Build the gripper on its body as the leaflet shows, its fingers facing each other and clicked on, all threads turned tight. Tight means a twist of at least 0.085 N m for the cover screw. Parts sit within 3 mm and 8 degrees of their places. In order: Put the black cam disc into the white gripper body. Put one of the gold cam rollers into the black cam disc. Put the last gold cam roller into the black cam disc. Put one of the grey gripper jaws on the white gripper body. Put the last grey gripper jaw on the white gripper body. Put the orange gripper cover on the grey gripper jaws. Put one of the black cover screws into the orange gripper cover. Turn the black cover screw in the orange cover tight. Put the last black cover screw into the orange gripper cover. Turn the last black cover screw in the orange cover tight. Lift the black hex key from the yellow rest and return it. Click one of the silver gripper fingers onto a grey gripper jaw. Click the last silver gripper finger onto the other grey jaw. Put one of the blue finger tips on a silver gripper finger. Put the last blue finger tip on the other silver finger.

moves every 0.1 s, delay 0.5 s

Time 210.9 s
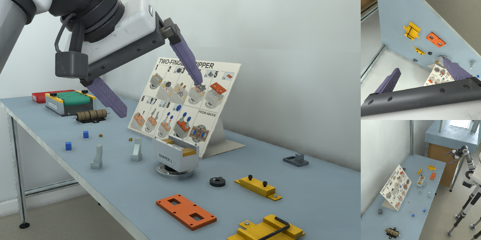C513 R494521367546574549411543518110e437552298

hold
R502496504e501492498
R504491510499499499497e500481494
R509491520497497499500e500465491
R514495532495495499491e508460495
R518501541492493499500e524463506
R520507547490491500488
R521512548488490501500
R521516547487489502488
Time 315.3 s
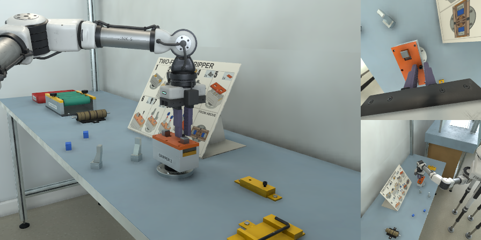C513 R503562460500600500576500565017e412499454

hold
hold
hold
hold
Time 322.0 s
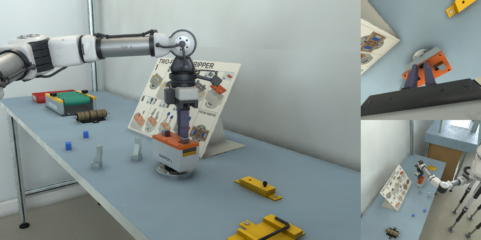C513 R503563460500600500535500406017e412510457

R500500500500500500484
hold
hold
hold
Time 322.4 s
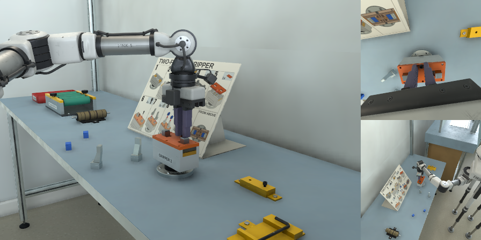C513 R503562460500600500568500427017e412508457

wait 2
R500500501500503500500
R500500501500521500500e499501500
R499500501500541500500
R499500501500554500500e499505501
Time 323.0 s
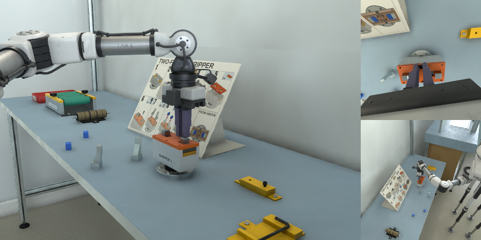C513 R503562460500600500569500428009e412508457

R499500501500558500500
R499500501500559500500e500506501
R499500501501559500500
R499500501501559500500
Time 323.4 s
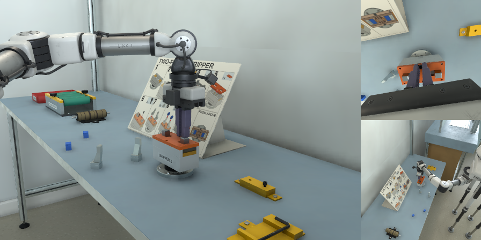C513 R503562460500600500561500421009e412509457

R499500501501560500500e501506501
R499500501500560501500
R499500501500559501500e501506501
R499500501500559500500
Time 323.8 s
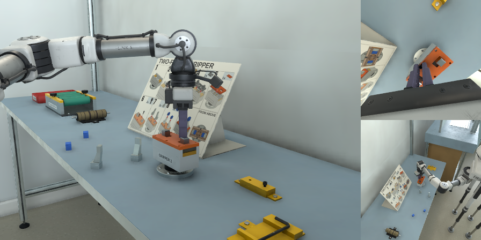C513 R503562460500600500487500401009e412512457

R499500501501559500500e500503500
R499500501501559500500
R499500501500559500500e500503500
R499500501500560500500
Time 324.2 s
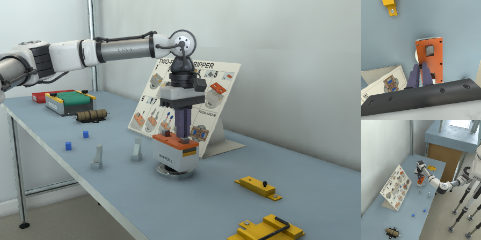C513 R503562460500600500418500443009e412515458

R499500501500559500500e502505501
R499500500501557500500
R499500500501552500510e500500500
R499500500500533500508
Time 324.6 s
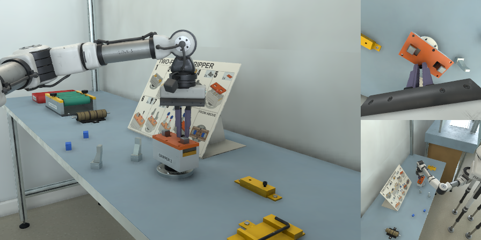C513 R503562460500600500403500522009e413517458

R500500501500513501500
hold
R500500500
R500500500500500500500
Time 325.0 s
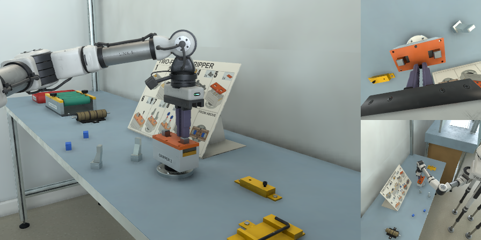C513 R503562460500600500450500587009e413519458

hold
R500500500
hold
R500499499
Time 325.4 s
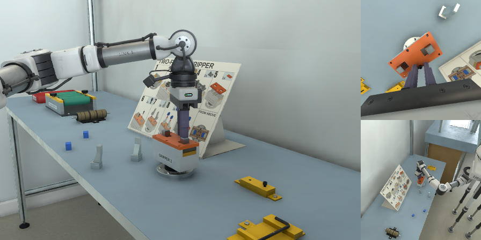C513 R503562460500600500478500597017e413519458

R502492498500496499500
R506484496501490499500
R514482491502480496500
R521485485504472494500
R525491483504468491500e511491498
R525495484504466489503
R523497485503466487500
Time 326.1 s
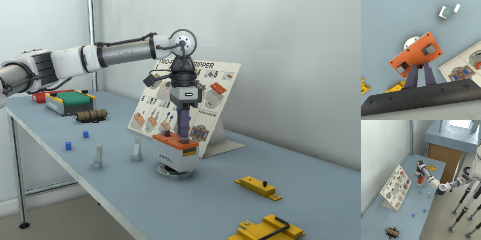C513 R503561460500600500476500597017e413519458

R523498485501466487500
R522500486499466486500e506502500
R521501486497465486500e509500499
R520501486495465487500
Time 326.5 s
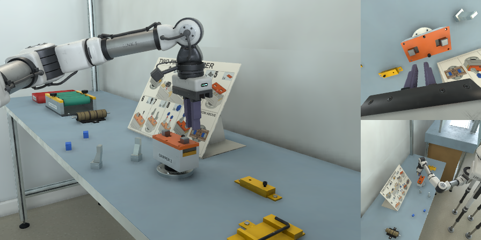C513 R511555455507600506444499583017e417515457

R519502486493466488500
R519503486491466489503
R519504485490466491500
R518505486488466493500e521504496
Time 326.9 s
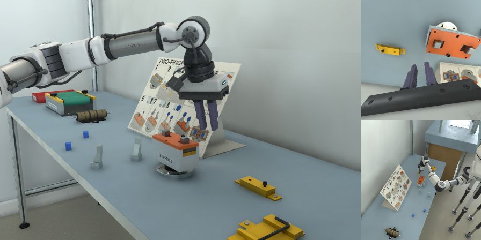C513 R519554450518597514415508552020e420515457

R517505486487466495504e522502495
R516506485487465498500
R516507484486465500500
R516509484487466502500
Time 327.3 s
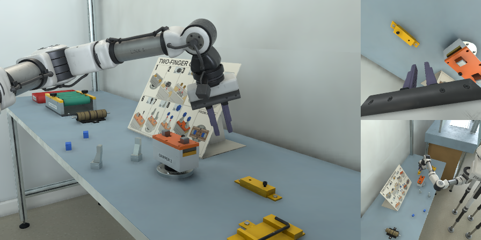C513 R527555444528594518404527506020e425517457

R515510485487466504500e528503490
R515512485488466506500
R515513485489465507500
R515517484491466508500
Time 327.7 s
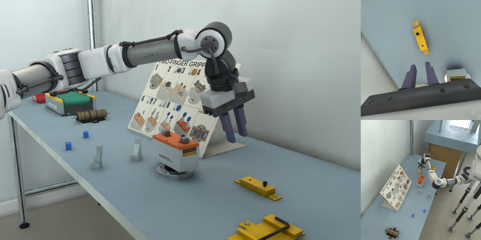C513 R535557437527595515419531450024e434519455

R514520486493467508500e528506485
R511522489495471507500
R507521492497477505500
R503517496499485503500
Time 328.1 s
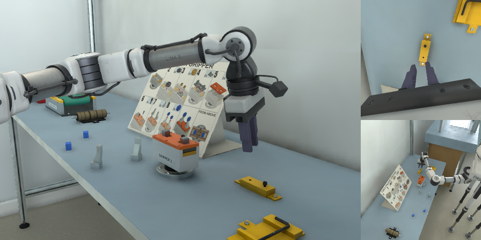C513 R542561431516598508452515413024e446521451

R501511499500492501500
R501504500500497500500
hold
hold
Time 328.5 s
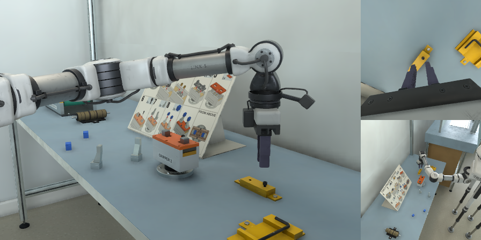C513 R547569425503600501495501400024e458524446

hold
hold
hold
R500506499
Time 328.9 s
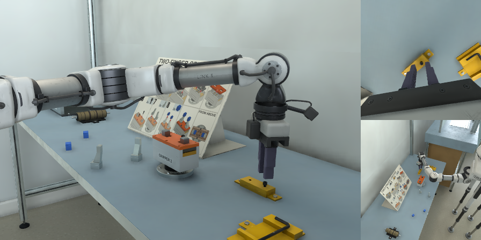C513 R548574424500600500510500401024e460527444

R500512499
R500514499
R500511500
R499507500
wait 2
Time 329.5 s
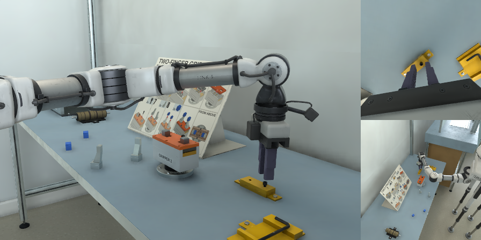C513 R548576424500600500510500401024e460527444

R500500500500500500476
hold
hold
hold
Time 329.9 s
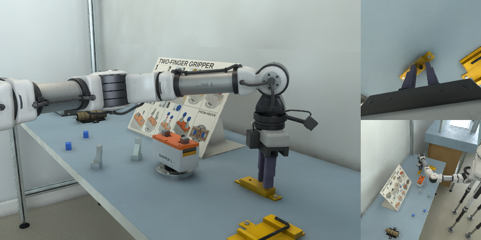C513 R548580424500600500510500401024e460530444

hold
hold
hold
hold
R500491500500499500500
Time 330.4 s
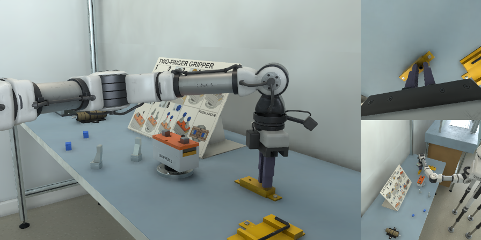C513 R548580424500600500510500401009e460530444

R500482500500497499500e500488501
R497472502501489497500
R492467506502480494500
R487466510502473490500
R483471512502470487500
R480477514501469486500e463494518
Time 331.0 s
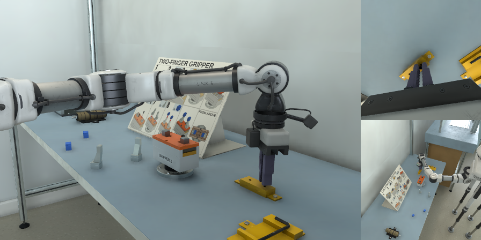C513 R548578424500600500511500401009e460530444

R479481514500468486500e463496516
R478485514499467487500e463498514
R478487514498467487500
R477489514496467489500
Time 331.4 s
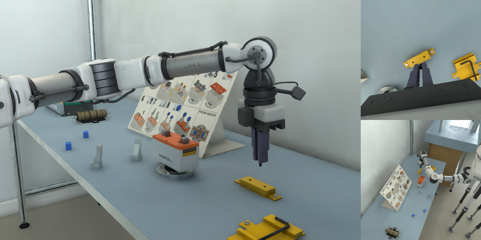C513 R545566426508600504535501406009e454524448

R476490514494467491500
R475492514492467494500e477502505
R475493514491466495500e479501504
R474494514490466497500e481501503
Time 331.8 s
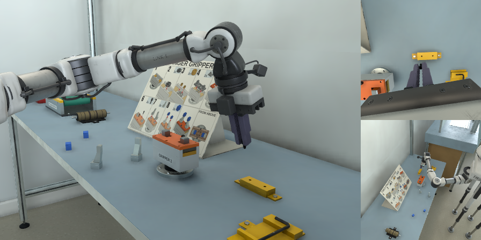C513 R536557432526596513575489435009e439522454

R473496513489467499500
R472498513488467502500e482493502
R471498513488467504500e481482501
R469498513488467506500e480475500
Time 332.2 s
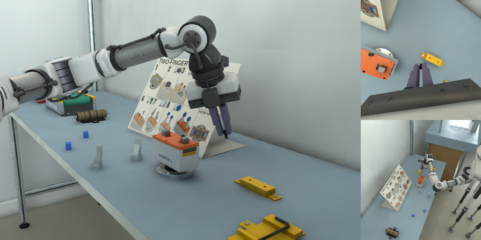C513 R527554437530594518593476472009e427524457

R468500514488468507500e478476499
R467502515489468508500e476470497
R466505514490469508500e476479497
R470508513492474507500e478484497
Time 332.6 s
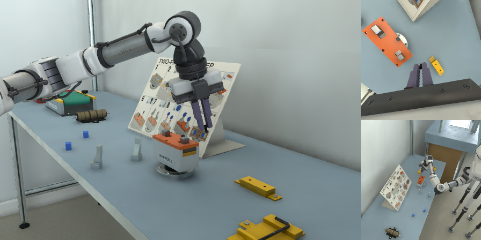C513 R515551443522596516593475527009e419524458

R477512511494480505500e481485496
R486511507497487502500e487490497
R493508503499493501500
hold
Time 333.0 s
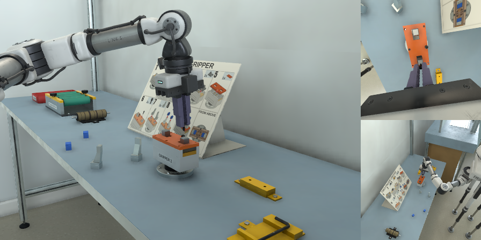C513 R501552449507600507572491569009e410514458

R500502500
hold
hold
R500505500
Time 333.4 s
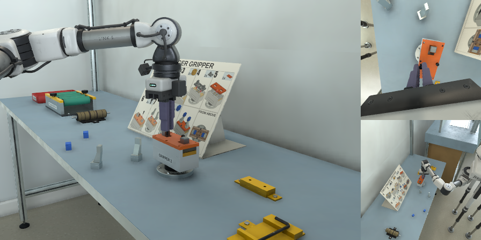C513 R493556452500600500552500585009e402508456

R500509500
R500510500
R500508500
R500508500
R500507500
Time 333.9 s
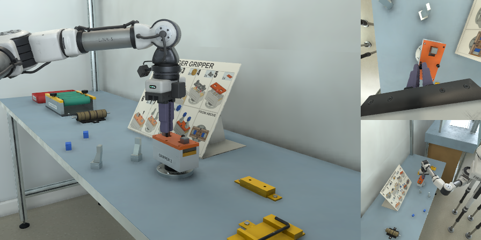C513 R493557453500600500551500586009e402508456

R500505500
hold
R500502500
hold
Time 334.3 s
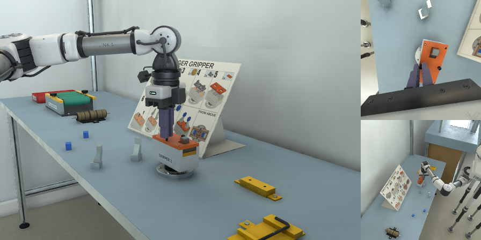C513 R493561453500600500551500586009e402510456

R500502500500502500500
R500502500500517500500
R500502500500534500500e500506501
R500502500500548500500
R500502500500555500500e501507501
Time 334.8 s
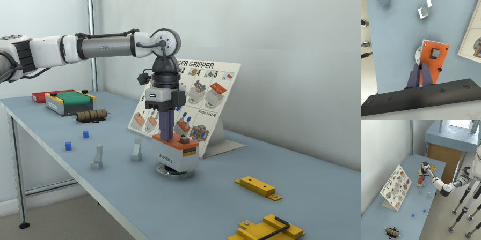C513 R493562453500600500551500586009e402511457

R500502500500559500500
R500502500500560500500
R500502500500560500500e502508501
R500502499500559500500
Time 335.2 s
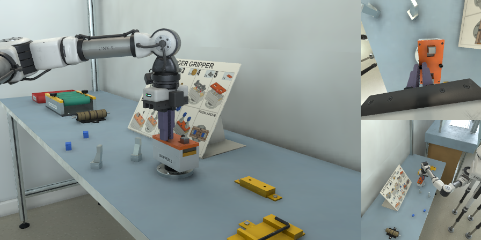C513 R493562453500600500575500566009e402512457

R500502499500559500500
R500502499500560500500e502509501
R500502500500560501500
R500502500500560500500e501504500
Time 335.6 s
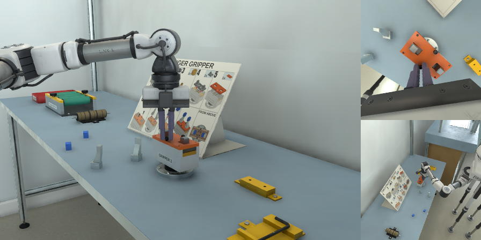C513 R493562453501600500600499490009e402516457

R500502500500560500500e499494499
R500502500500560500500e498489499
R500502500501560500500
R500502500501560500500e499505501
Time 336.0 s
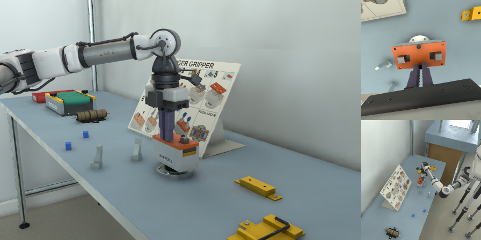C513 R493562453501600500568499427009e403519458

R500502500500559500500
R500502500500559500500e501505500
R500502500500559500500
R500501500500559500500e498491499
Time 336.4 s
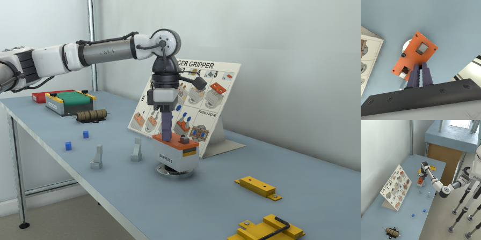C513 R493562453500600500491500400009e403518458

R500501500500559500500e498487499
R500501500501559500500
R500501500501560500500e501507501
R500501500500560500500
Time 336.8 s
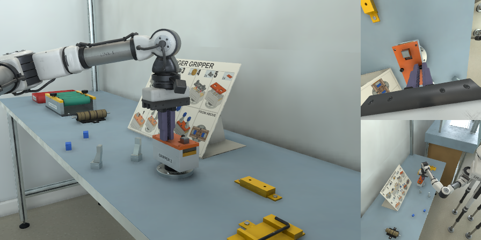C513 R493562453500600500420500440009e403520458

R500501500500559500500e502505500
R500501500500558500500
R500501500500553500500e502504500
R500501500500544500510
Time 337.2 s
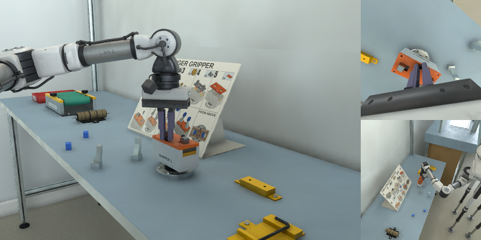C513 R493562453500600500404500529009e403518458

R500501500500527500508
hold
hold
hold
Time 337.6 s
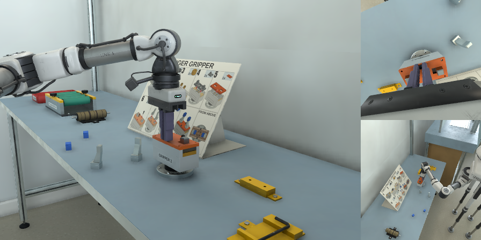C513 R493562453500600500448500586009e403521458

hold
hold
hold
hold
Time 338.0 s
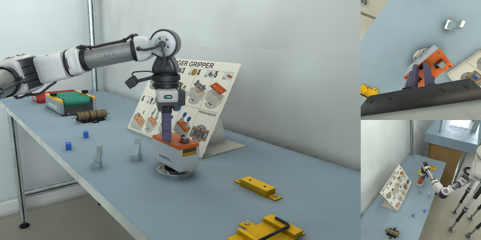C513 R493562453500600500488500599019e403522458

R500500500500482500500
R500500500500463500500e498496500
R500500500500450500500
R500500500500444500500e499491499
R500501500500441500500
R500500500500441500500e499491499
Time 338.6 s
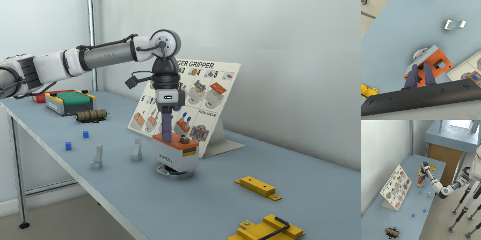C513 R493562453500600500486500599017e403522458

R500499500500441500500
R500500500500441500500e499491499
R500501500500441500500
R500500500500441500500e498491499
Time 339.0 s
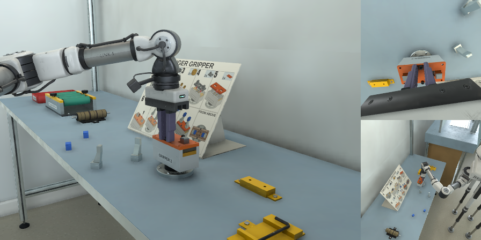C513 R493563453500600500431500573017e403520458

R500499500500441500500
R500499500500441500500e498490499
R500501500500441500500
R500500500500441500500e498489498
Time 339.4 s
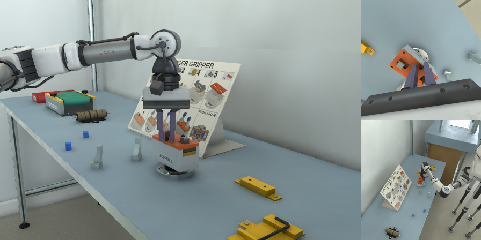C513 R493563453500600500401500488017e402517457

R500500500500441500500
R500499501500441500500e498489498
R500500501500441499500e498489498
R500500500500441500500e498486497
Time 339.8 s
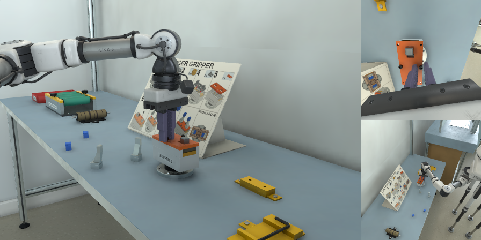C513 R493562453500600500443500418017e402514457

R500500499499441500500
R500500500499441500500e499487497
R500500500500441499500
R500499500500441500500e499485496
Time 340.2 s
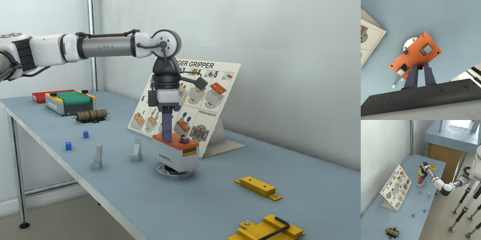C513 R493562453500600500522500402017e402510456

R500500500500441500500
R500500501500441500500e501484495
R500500500500441500500e500494498
R500500500500441500500e499500500
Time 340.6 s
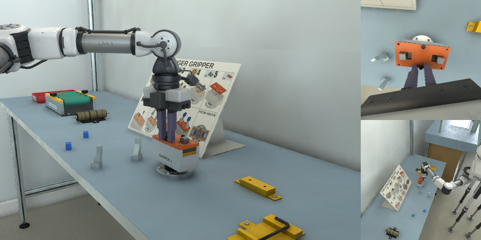C513 R493563453500600500587500451017e401505455

R500500500500446499500
R500500500500454499484
R500499499500471500500
R500499500500491500500
